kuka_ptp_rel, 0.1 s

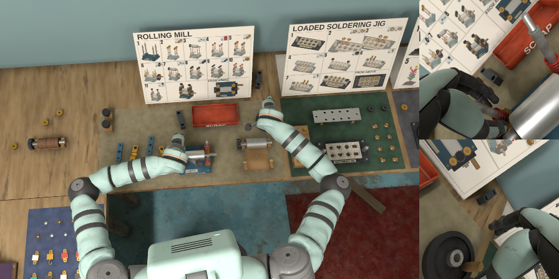R joints 58 53 -48 88 62 -89 73, 620 -293 72, -2 -21 -98, 99 -11 0, 81, tips 13 -10 103, 18 88 105, 3 89 105. L joints 69 36 -64 108 68 -107 113, 510 42 81, -1 0 -100, -100 1 1, 24, tips 12 -21 105, 20 -57 105, 6 -58 105. Torso joints 227. Base. Camera 99 -22 1364, 32 -3 -95, -8 -100 1

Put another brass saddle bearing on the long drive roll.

L: PTP_REL {A1 1.38, A2 0.40, A3 0.94, A4 0.79, A5 2.64, A6 -1.89, A7 0.76}
L: GRIP(24.7)
